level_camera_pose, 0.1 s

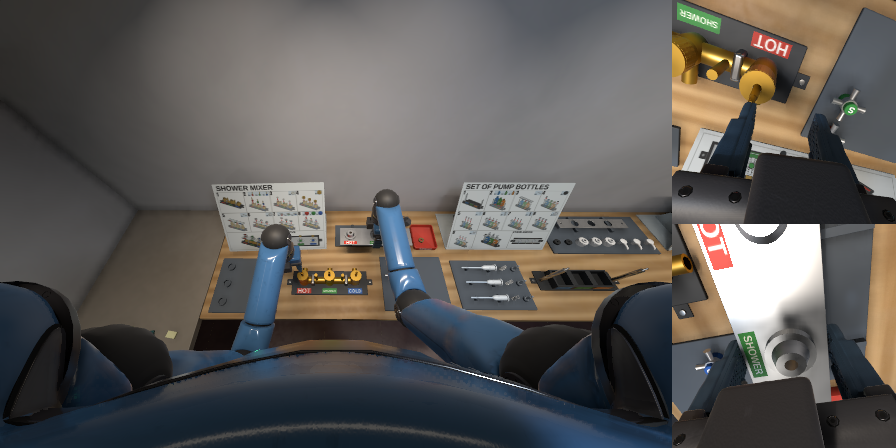R 156 771 439, 0 100 1, 1 -1 100, 76. L -159 749 295, 1 100 0, -99 1 -14, 52. Base. Head 0 57. Camera 890, 0 84 54, 100 0 0
R539693360500600501501499600076 L460687324501600500401501486052 B500500500 E500500

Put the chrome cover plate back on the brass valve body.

R537690347500600500500500600060 L454688324500600500404500471052
